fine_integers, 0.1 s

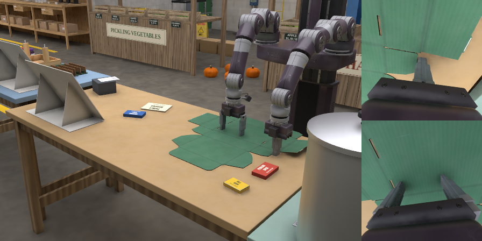R 526 -45 15, 0 0 -100, -1 100 0, 93. L 584 212 12, -1 0 -100, -1 100 0, 0. Base. Camera 1794 865 662, -67 -65 -36, -69 72 0
52613,-4467,1481,-144,31387,-3,9333,58351,21176,1248,96,-31365,54,0,0,0,0

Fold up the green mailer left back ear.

52533,-4457,400,-106,31377,-1,9358,58445,20663,1145,98,-31386,81,23,9,5,-1
